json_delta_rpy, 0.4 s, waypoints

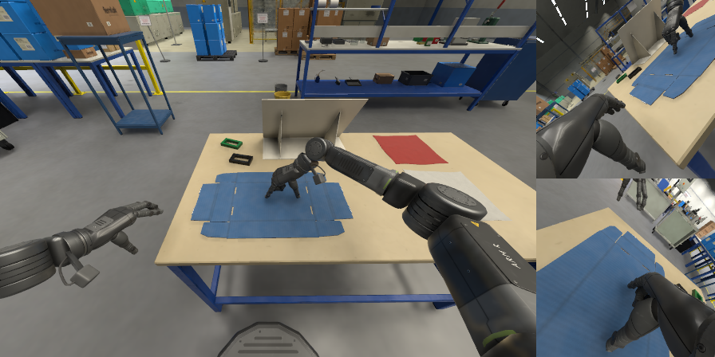R 553 -51 22, 0 0 -100, -1 100 0, 71, tips 15 -12 123, 15 104 124, 6 44 74, -10 40 66, -21 39 59. L 386 349 69, 33 -11 -94, -88 32 -35, 96, tips 15 12 123, 21 -106 124, 4 -106 125, -13 -107 122, -28 -104 102. Base. Head 0 39. Camera 122 2 531, 72 0 -70, 0 -100 0

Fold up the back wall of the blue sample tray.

{"right": {"position": {"x": -0.8, "y": -1.6, "z": 0.7}, "thumb": {"thumb_x": 0.1, "thumb_y": 0.5, "thumb_z": 0.4}, "index": {"index_x": 0.0, "index_y": 1.7, "index_z": -0.2}, "middle": {"middle_x": -0.1, "middle_y": 0.1, "middle_z": 0.0}, "ring": {"ring_x": 0.0, "ring_y": 0.1, "ring_z": 0.2}, "little": {"little_x": 0.2, "little_y": 0.0, "little_z": -0.1}}, "left": {"position": {"x": -0.1, "y": 0.1, "z": -0.1}, "thumb": {"thumb_x": 0.1, "thumb_y": 0.2, "thumb_z": 0.6}, "middle": {"middle_x": -0.5, "middle_y": 4.5, "middle_z": 0.0}, "ring": {"ring_x": 0.0, "ring_y": 1.0, "ring_z": 0.5}}, "base": {"forward": -0.1, "left": 0.1, "turn_left": 0.0}}
